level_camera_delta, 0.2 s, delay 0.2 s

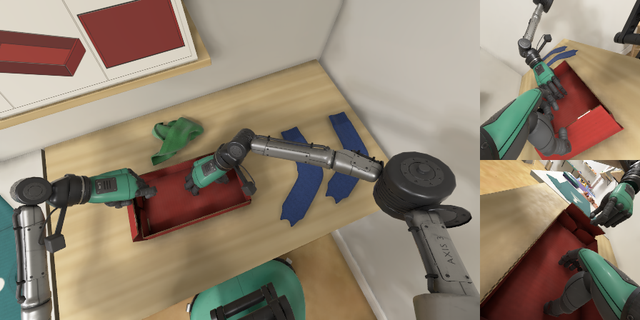R -90 660 184, -1 100 1, -94 -1 -34, 81, tips 16 -3 124, 21 92 125, 4 95 125, -13 95 122, -28 95 107. L -261 583 127, 8 100 3, -94 8 -32, 23, tips 16 -20 107, 17 -72 108, 6 -43 74, -10 -40 66, -21 -39 60. Base. Camera 676, 0 93 38, 100 0 0

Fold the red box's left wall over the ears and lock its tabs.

R505519499500500497497t499504500i500502500m500499501r500501500l500501500 L439487482501500496499t500499500i499500500m500500500r500500500l500500500 B500500500
